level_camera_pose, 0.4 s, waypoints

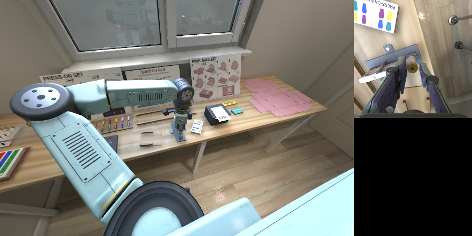R 20 502 374, 0 100 0, -7 0 -100, 25. Base. Camera 588, 0 74 67, 100 0 0
R505625343500600500493500400025 B500500500

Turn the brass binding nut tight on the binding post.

R505625343500600500493500400000
